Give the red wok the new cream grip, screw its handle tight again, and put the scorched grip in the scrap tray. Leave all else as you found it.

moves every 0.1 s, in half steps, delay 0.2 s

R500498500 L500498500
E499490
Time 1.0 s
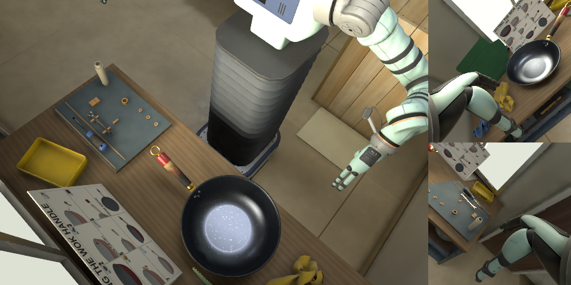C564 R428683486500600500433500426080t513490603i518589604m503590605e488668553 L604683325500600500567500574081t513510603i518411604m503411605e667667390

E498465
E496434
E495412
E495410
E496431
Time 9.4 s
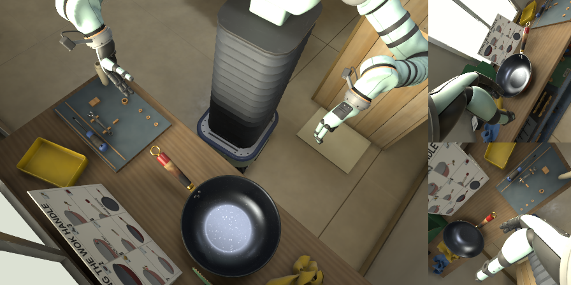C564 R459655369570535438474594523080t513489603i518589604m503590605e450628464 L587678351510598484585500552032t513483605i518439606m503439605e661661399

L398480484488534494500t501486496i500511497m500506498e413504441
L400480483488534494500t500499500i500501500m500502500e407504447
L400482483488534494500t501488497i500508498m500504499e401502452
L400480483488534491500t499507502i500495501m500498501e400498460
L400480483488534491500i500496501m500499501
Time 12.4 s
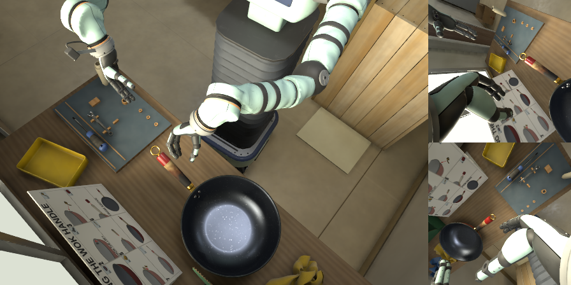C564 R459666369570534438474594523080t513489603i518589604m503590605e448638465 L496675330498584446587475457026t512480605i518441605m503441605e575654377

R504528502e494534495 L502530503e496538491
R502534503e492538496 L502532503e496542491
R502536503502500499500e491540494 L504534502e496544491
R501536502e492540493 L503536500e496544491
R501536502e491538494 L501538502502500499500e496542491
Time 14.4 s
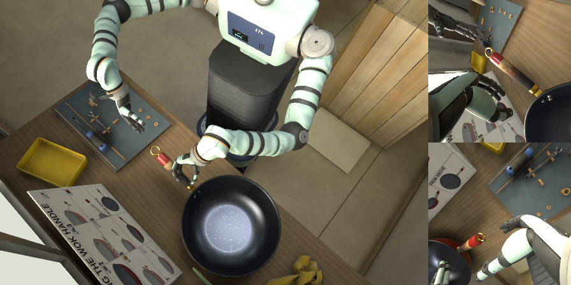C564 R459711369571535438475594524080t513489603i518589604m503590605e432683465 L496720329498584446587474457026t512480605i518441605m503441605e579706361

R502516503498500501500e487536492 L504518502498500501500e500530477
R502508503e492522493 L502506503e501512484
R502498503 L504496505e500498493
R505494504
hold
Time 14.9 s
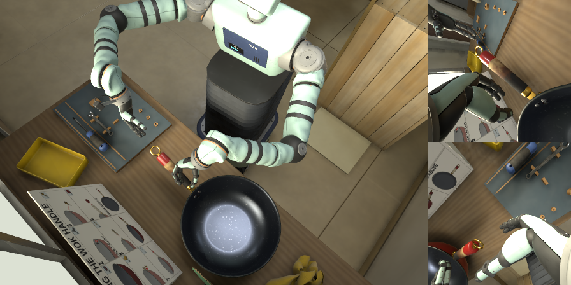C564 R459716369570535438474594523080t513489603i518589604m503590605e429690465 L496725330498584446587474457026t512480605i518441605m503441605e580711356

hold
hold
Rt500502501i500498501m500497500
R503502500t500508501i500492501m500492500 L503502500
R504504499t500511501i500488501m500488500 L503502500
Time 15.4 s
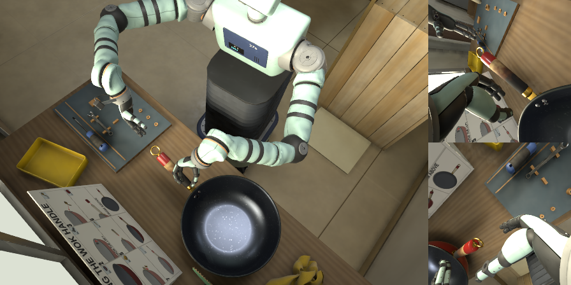C564 R459716370570534438474594523080t513489603i518589604m503590605e429690465 L496725330498584446587475457026t512480605i518441605m503441605e580711356

R503504498t500512500i500488500m500488500 L502504499
R503504498t500512500i500489500m500488500 L503504498
R505504496t500512500i500489500m500488500 L503504498
R505504496t500513500i500488500m500488500 L502504499
R503504498t500513500i500489500m500488500 L502504499
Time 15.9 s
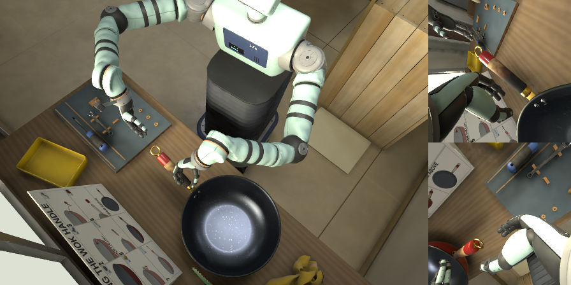C564 R459717369570534438474594523056t513505604i518573605m503574605e429691464 L496726329498584446587474457026t512480605i518441605m503441605e581712356

R503504498t500511500i500488500m500488500 L503504500
R504504495t500510500i500489500m500489500 L503502500
R504504495500498500500t500508500i500494500m500495500 L503502498
R505504496t500503500i500496500m500496500 L503504498499500498500
R503504498t500503500m500498500 L503504498
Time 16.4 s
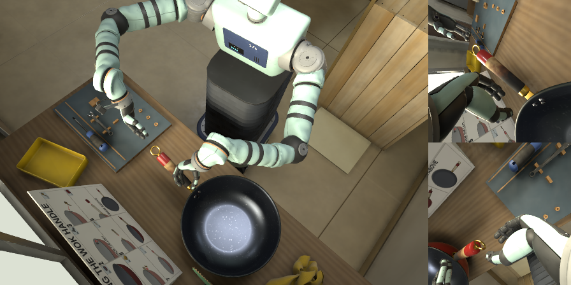C564 R460719367571534438474594523022t513521605i518556606m504556605e430692462 L496728329498584446587474457026t512480605i518441605m503441605e581713356

R503502498t501511496i500491497m500495498 L503504500
R503502498t500501500i500499500m500499500 L503504500
R505504496t499500500 L503504498
R505504496t499496502 L503504498
R505504496 L503504498
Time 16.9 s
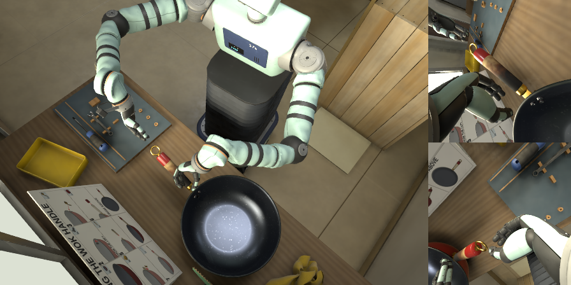C564 R461720366571534439474594523010t513529603i518550605m504552605e431693461 L497729328498584445586474457026t512480605i518441605m503441605e581714356

R505506496 L502508496
R505506494 L501512492
R506508491 L502518489
R507510490 L500520487
R507508492 L500516490
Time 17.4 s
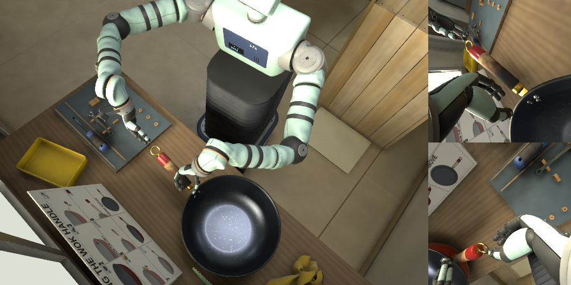C564 R461723364571534439474594523015t512525605i518553606m504553605e432694459 L497733326498584445586474457026t512480605i518441605m503441605e581715357

R504504495 L501510494
L502504499
hold
hold
hold
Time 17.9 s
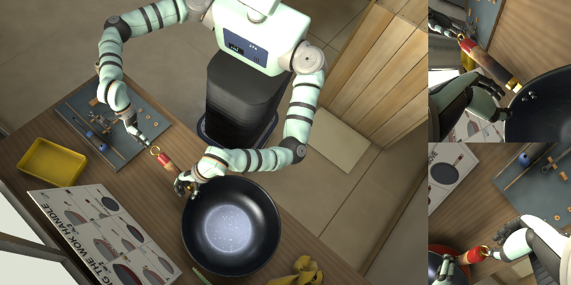C564 R462725362571534439474594523015t512525605i518553606m504553605e432695458 L497737323499584445586474457026t512480605i518441605m503441605e581717357

hold
L502494503
R503498500
L502494503
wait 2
L502506496
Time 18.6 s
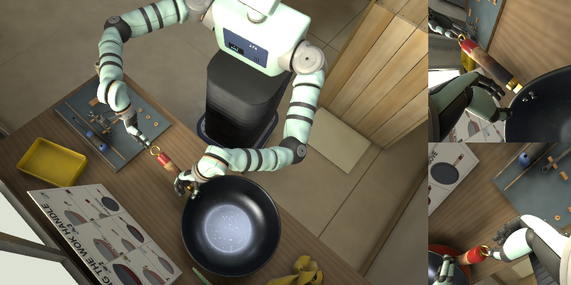C564 R462725362571534438474594523015t512525605i518553606m504553605e432695458 L497736324498584445586474457026t512480605i518441605m503441605e581717357

L502514489
L501520484
L502522483
L502516489
L502510493
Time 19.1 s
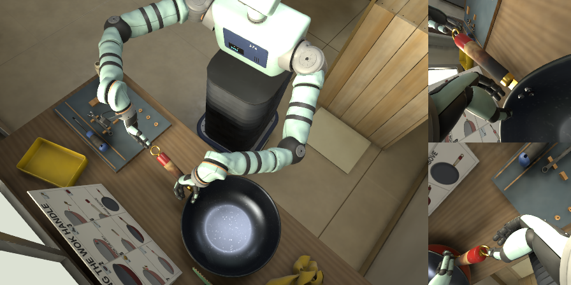C564 R462725362571534438474594523015t512525605i518553606m504553605e432695458 L497741320499584446586474457026t512480605i518441605m503441605e581718358

hold
hold
L501498502
Lt500494500i500506500m500505500
hold
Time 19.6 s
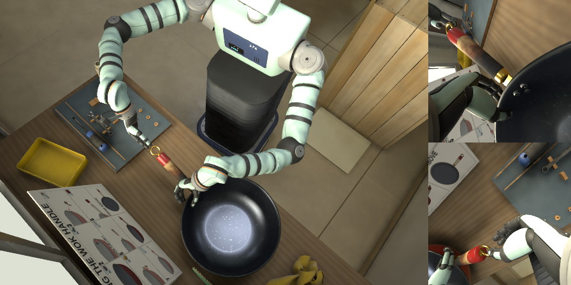C564 R462725362571534438474594523015t512525605i518553606m504553605e432695458 L497742319498584445586474457026t512480605i518441605m503441605e580719358

Lt500494500i500506500m500506500
Lt500495500i500506500m500506500
Lt500495500i500506500m500506500
Lt500495500i500506500m500506500
Lt500495500i500506500m500506500
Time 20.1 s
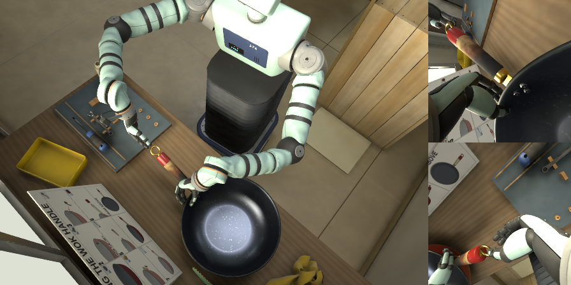C564 R462725362571534439474594523015t512525605i518553606m504553605e432695458 L497743319498584445586474457010t513472605i518450606m503450606e580719358

Lt500500499i500506500m500506500
Lt500497499i500503499m500501499
Lt501485494i499509495m500503497
Lt504468484i498519488m501508494
Lt508456468i497528479m501514491
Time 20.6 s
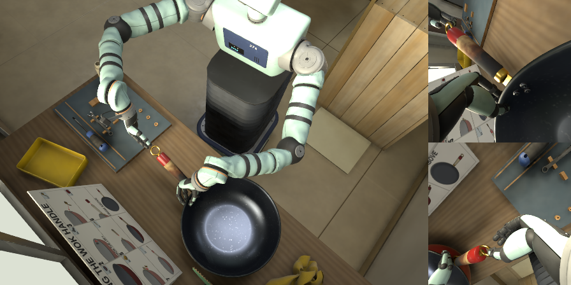C564 R462725362571534439474594523015t512525605i518553606m504553605e432695458 L497743319499584445586474457001t513470604i518457606m503456605e580719358

L501494504501502502500t509456465i498528479m501515491
hold
hold
Li498529478m501516490
R506498498 Lt509458466
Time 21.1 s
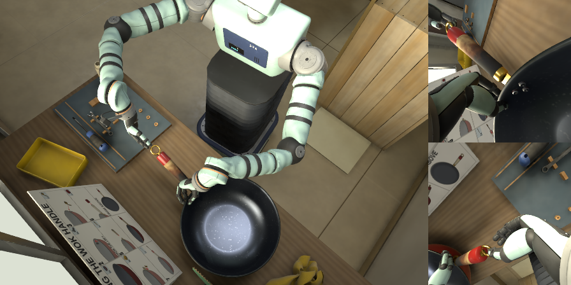C564 R462725362571534439474594523015t512525605i518553606m504553605e432695458 L497743319498584446586474456000t513466603i517458604m503456604e581719358

R514500489498502501500
R520502483
R522504483
R517504490
R508500497
hold
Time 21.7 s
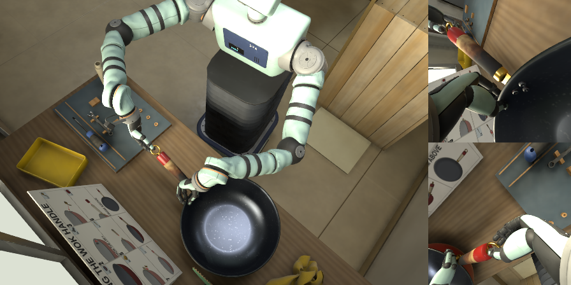C564 R467726358570535438474594523015t512525605i518553606m504553605e435696454 L497743319498584446586474456000t513466603i517458604m504456604e581719358

hold
Rt500507500i500494500m500495500
hold
Rt500507500i500494500m500495500
Rt500506500i500493500m500494500
Rt500506500i500494500m500495500
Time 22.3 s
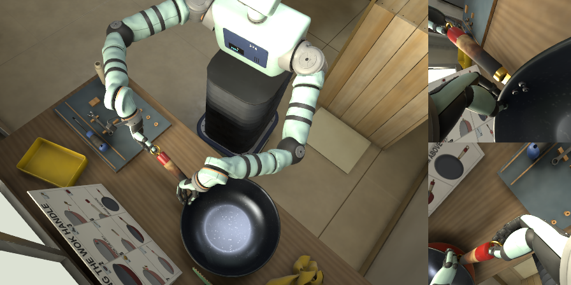C564 R467726357570534438474594523005t512531605i518548606m504549605e435696453 L497743319498584446586474456000t513466603i517458604m504456604e581719358

Ri500497499m500494499 Li498529479
R502496503497498502500t501510496i499492496m500498498
R502496503489496508500t504526485i498481490m500494495
R501496502482492513500t507539472i497472482m501489493
R501494502482492516500t508541467i497469478m501488492
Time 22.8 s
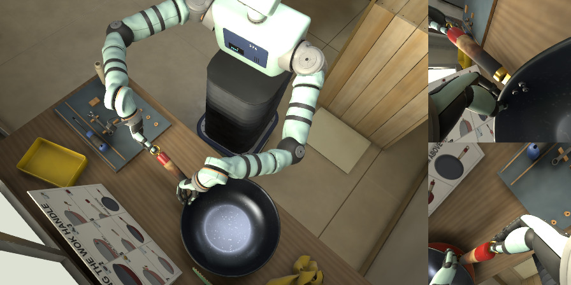C564 R467726357570534438472594521000t513535605i518544606m504543604e434696454 L497743319498584446586474456000t513466603i517458604m504456604e581719358

R500494503482492516500t507538470i497469478
R501494504482492513500t509539466i497467475m501490494
R501494504484492512500i497467476
R501496504484492512500
R501494504482492513500t508539467i497464474 Lt508459467m501517489
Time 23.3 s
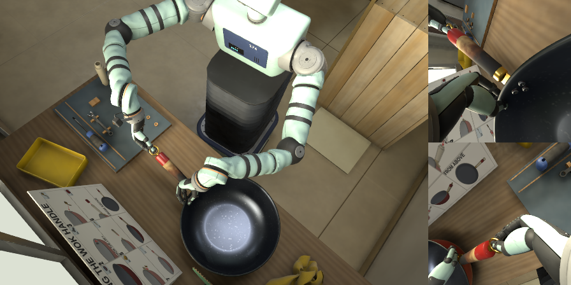C564 R467726357570535438458591504000t513541602i517544606m504538601e433697457 L497743319498584446586474456000t513466603i517457604m504456604e581719358

R502494503478490517500i497465475
R502494503476488518500
R501494504478488517500m500493496
R501494504481490512500t507538468
hold
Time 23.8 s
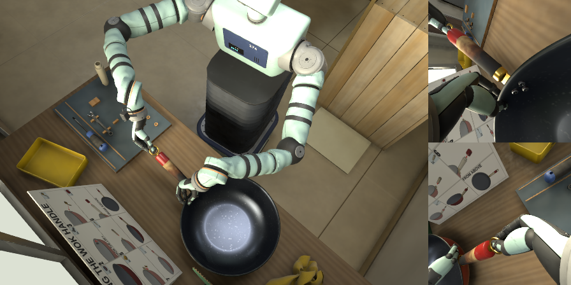C564 R467726357570535438445582485000t514541602i517545606m504537601e431698461 L497743319498584446586474456000t512466603i517457604m503456604e581719358

R502496503496498501500
hold
hold
R502494503489494506500
R502494503481490514500
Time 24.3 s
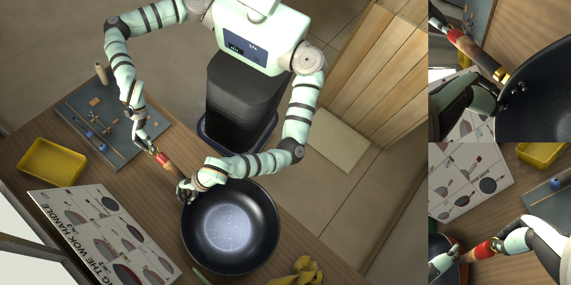C564 R467726357570535437442579480000t514541602i517545606m504537601e431698461 L497743319498584446586474456000t512466603i517457604m503456604e581719358

R502494503478490517500
R501494504476488518500t506537469i496463472
R501494504476488518500t508538466i496465473
R501496504479488518500
R501496504479490518500i495465474
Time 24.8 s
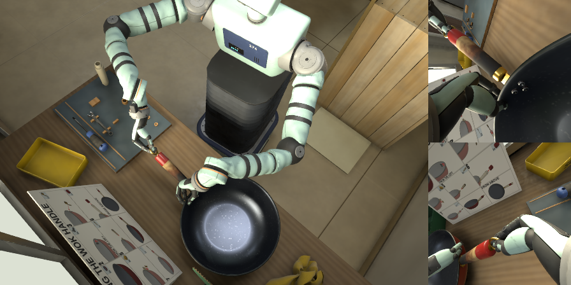C564 R468726357570535437434565462000t513542602i518543606m504537601e429701465 L497743319498584446586474456000t512466603i517457605m503456604e581719358

R501494504478490517500
R502494506478488517500m500493496
R502494506479488518500
R501496504479490518500
R501496504479490516500t506531477i496472483m500495497 Lt508459468i497529479m502517488
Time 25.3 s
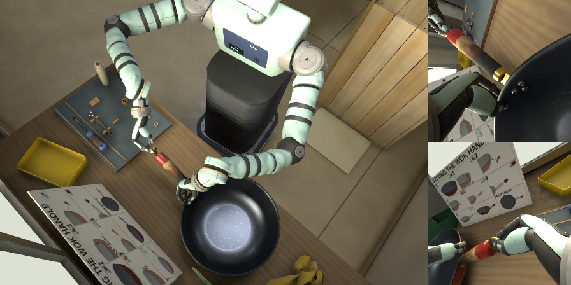C564 R468726357570535437429543445000t513542602i518543605m504537601e429704468 L497743319498584446586474456000t512466603i517457605m503456604e581719358

R501496504487492510500t502512494i498490496m500498499
Rt500499500i500501500m500501500
Rt500499500i500501500m500501500
R502496503t500499500i501501499m500502500
Rt500498500i500500499m500503500
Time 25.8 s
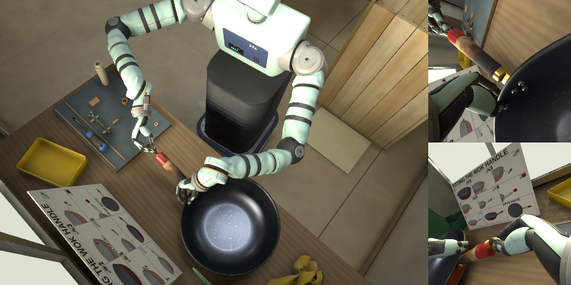C564 R468725358570534437429529436000t513540602i518547606m504538601e429707470 L497743319498584446586474456000t512466603i518457605m503456604e581719358

Rt500494501i500504499m500507501
Rt499488502i500507499m500512503
Rt499487502i500507498m500512503
Rt499490502i500504500m499509503
Rt500494501m499505502
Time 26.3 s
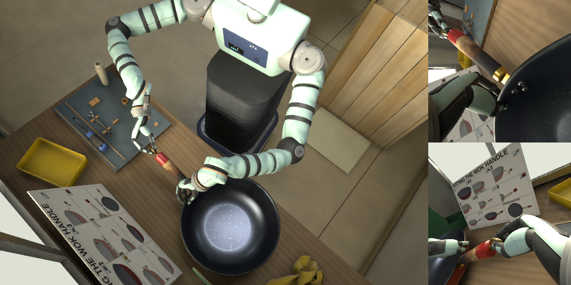C564 R468725358570534437429529436003t513534603i518552605m504546603e428706470 L497743319498584446586474456000t512466603i518457605m503456604e581719358

Ri499499501
Rt500498500
Rm500501500
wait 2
Li497528480m502518487
R501496502502500499500
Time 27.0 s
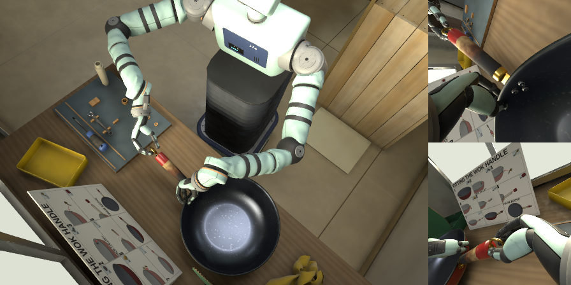C564 R468725358570534438429529436016t513525604i517554606m503554605e428706470 L497743319498584446586474456000t512466603i518457605m503456604e581719358

R494492509508504491500
R486490515517508482500
R474492519531504464500
R467492520543498445500
R476492515551502424500
R490494510558512414500m500499500
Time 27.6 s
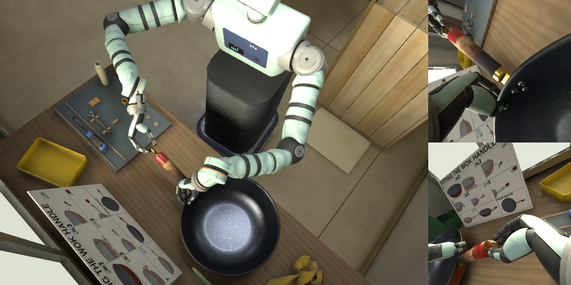C564 R463725361575530441436555446016t513525604i517554606m503554605e427700472 L497743319498584446586474456000t512466603i518457605m503456604e581719358

R499496506566524418500
R504496505573532427500
R505496504575536433500
R506496505575536436500
R506496505576536435500
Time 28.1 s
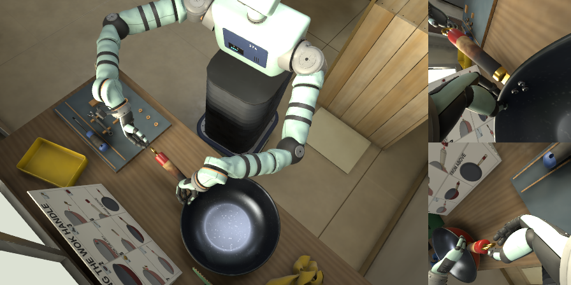C564 R461724362576508435493600505015t513525604i517554606m503553605e430699464 L497743319498584446586474456000t512466603i518457605m503456604e581719358

R506498505576536435500
R506496505575536436500
R505494504573536435500
R505494504575536433500
R505494504575536433500
